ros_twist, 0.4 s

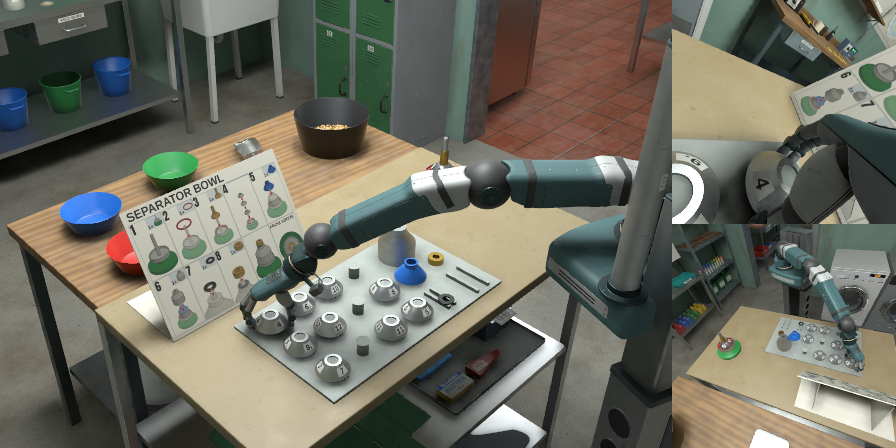R 380 717 25, 1 1 -100, 42 91 1, 70, tips 15 2 125, 24 87 125, 7 88 125. Base. Camera -883 1121 1158, 76 -34 -55, -41 -91 0

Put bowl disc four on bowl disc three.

twist: {linear: {x: 0.000, y: 0.000, z: 0.000}, angular: {x: 0.00, y: 0.00, z: 0.00}}
gripper: {position: 0.054}
thumb: {thumb_x: 0.000, thumb_y: 0.019, thumb_z: 0.000}
index: {index_x: 0.000, index_y: 0.001, index_z: 0.000}
middle: {middle_x: 0.000, middle_y: 0.003, middle_z: 0.000}
cmd_vel: {linear: {x: 0.000, y: 0.000}, angular: {z: 0.000}}
